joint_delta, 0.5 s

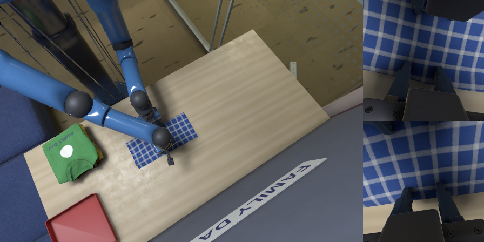R joints -38 44 39 -1 -81 -140, 548 148 16, 3 0 -100, 2 100 0, 44. L joints -13 -12 114 -5 -81 11, 438 153 19, 37 0 -93, -2 -100 -1, 42. Torso joints 692. Base. Camera 721 128 993, -25 15 -96, 54 84 0

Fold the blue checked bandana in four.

R500510470500519500500 L502502493501505499500 B500500500
